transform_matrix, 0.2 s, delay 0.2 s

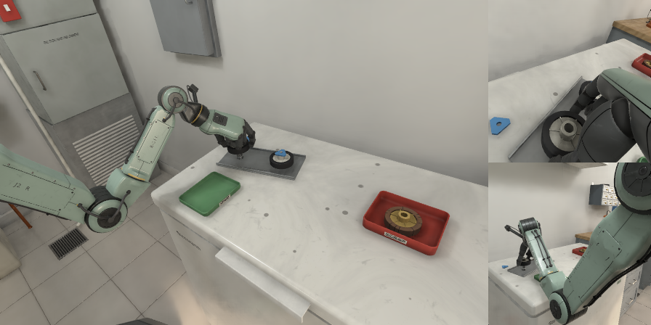R 623 -338 62, 37 3 -93, 11 -99 1, 47, tips 19 11 149, 19 100 148, 8 54 76, -14 51 67. Camera -93 -689 547, 74 35 -58, 34 -93 -13
matrix: 0.922 0.114 0.369 0.623 0.109 -0.993 0.035 -0.338 0.370 0.008 -0.929 0.062; gripper: 0.047; thumb: 0.019 0.011 0.149; index: 0.019 0.100 0.148; middle: 0.008 0.054 0.076; ring: -0.014 0.051 0.067

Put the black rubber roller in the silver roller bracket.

matrix: 0.922 0.113 0.370 0.623 0.108 -0.994 0.034 -0.338 0.371 0.009 -0.929 0.053; gripper: 0.032; thumb: 0.020 0.024 0.149; index: 0.020 0.089 0.147; middle: 0.008 0.053 0.077; ring: -0.014 0.051 0.068
